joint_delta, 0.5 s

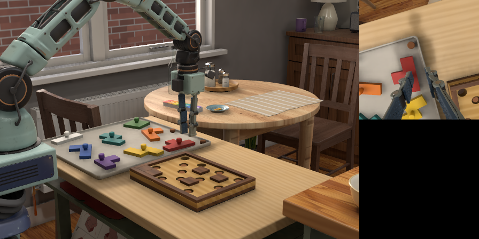R joints 2 46 5 81 -5 54 4, 612 7 73, -1 -1 -100, 0 -100 1, 30. Torso joints 379. Base. Camera -434 -1195 578, 62 73 -29, 76 -65 -1

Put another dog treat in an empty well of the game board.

R396591500325501581591500 B500500500
